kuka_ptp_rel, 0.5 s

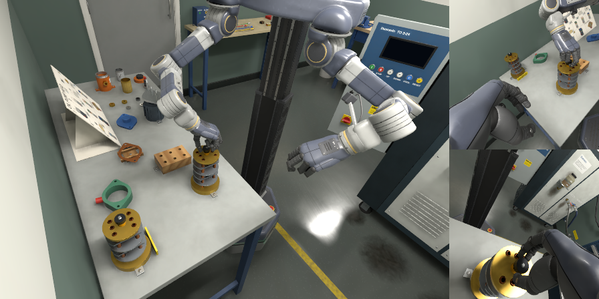R joints 12 60 -70 65 92 -98 -95, 423 0 1022, 0 0 -100, -82 57 0, 28, tips 15 26 125, 24 68 125, 7 69 125, -10 40 66, -21 39 60. L joints 82 71 -72 89 106 -86 -28, 423 330 1151, -22 -26 -94, -77 64 0, 28, tips 15 -25 125, 24 -68 126, 6 -69 126, -10 -40 66, -22 -39 60. Torso joints 735. Base. Camera 958 414 1613, -64 -40 -66, -59 81 8

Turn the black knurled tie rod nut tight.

R: PTP_REL {A1 -2.71, A2 1.52, A3 -0.45, A4 -3.14, A5 0.33, A6 -3.09, A7 -6.65}
R: GRIP(7.1)
R: SET_thumb({thumb_x 0.4, thumb_y 5.6, thumb_z -1.2})
R: SET_index({index_x -0.7, index_y -3.7, index_z -0.1})
R: SET_middle({middle_x 0.0, middle_y -3.3, middle_z -0.2})
L: PTP_REL {A1 -0.07, A2 -0.01, A3 -0.06, A4 0.10, A5 -0.08, A6 0.10, A7 0.13}
